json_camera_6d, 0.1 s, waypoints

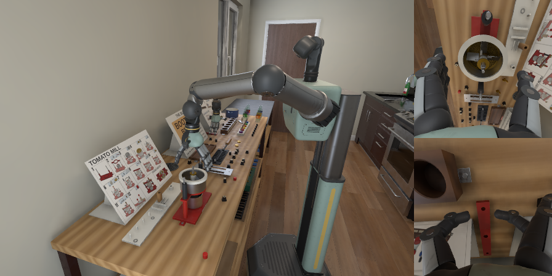R 76 -59 1930, -1 93 36, -33 34 -88, 41, tips 0 -32 130, 23 101 130, 0 27 131, -23 102 130. L -61 108 972, -1 94 34, -95 -12 30, 126, tips 0 76 145, 23 -74 147, 0 -74 147, -23 -74 147. Base. Camera 676, 1 -93 -36
{"right": {"position": [0.076, -0.059, 1.930], "rotation": [0.945, 0.123, -0.303, -0.327, 0.338, -0.882], "gripper": 0.041, "thumb": [0.000, -0.032, 0.130], "index": [0.023, 0.101, 0.130], "middle": [0.000, 0.027, 0.131], "ring": [-0.023, 0.102, 0.130]}, "left": {"position": [-0.061, 0.108, 0.972], "rotation": [-0.324, 0.322, -0.889, -0.946, -0.119, 0.301], "gripper": 0.126, "thumb": [0.000, 0.076, 0.145], "index": [0.023, -0.074, 0.147], "middle": [0.000, -0.074, 0.147], "ring": [-0.023, -0.074, 0.147]}, "base": [0.000, 0.000, 0.000]}

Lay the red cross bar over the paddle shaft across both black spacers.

{"right": {"position": [0.075, -0.059, 1.929], "rotation": [0.944, 0.125, -0.305, -0.330, 0.337, -0.882], "gripper": 0.038, "thumb": [0.000, -0.029, 0.129], "index": [0.023, 0.102, 0.129], "middle": [0.000, 0.027, 0.131], "ring": [-0.023, 0.103, 0.129]}, "left": {"position": [-0.061, 0.108, 0.972], "rotation": [-0.324, 0.323, -0.889, -0.946, -0.118, 0.302], "gripper": 0.126, "thumb": [0.000, 0.076, 0.145], "index": [0.023, -0.073, 0.147], "middle": [0.000, -0.074, 0.147], "ring": [-0.023, -0.074, 0.147]}, "base": [0.000, 0.000, 0.000]}
